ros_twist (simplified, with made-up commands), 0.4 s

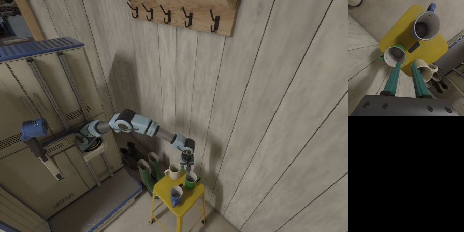R 499 -727 800, 0 1 -100, -66 75 1, 30. Camera 29 -1079 1719, 56 55 -62, 70 -71 1

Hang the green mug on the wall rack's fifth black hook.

twist: {linear: {x: -0.005, y: -0.035, z: -0.040}, angular: {x: 0.00, y: 0.00, z: 0.00}}
gripper: {position: 0.030}
